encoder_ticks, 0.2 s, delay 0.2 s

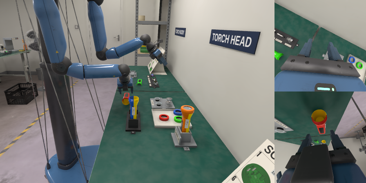R joints -35 -2 91 36 -76 101, 331 112 95, -14 59 -79, -95 -31 -6, 66. L joints 11 -1 117 -17 -77 -158, 531 364 257, 55 39 -74, 58 -82 0, 53. Torso joints 816. Base. Camera 702 -914 511, -26 90 -36, 96 28 2
1653,2029,3078,2455,1179,3192,66,2170,2040,3377,1859,1169,254,53,816,0,0,2048

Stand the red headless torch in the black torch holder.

1621,2061,3007,2464,1208,3227,66,2170,2040,3377,1859,1169,254,53,816,0,0,2048
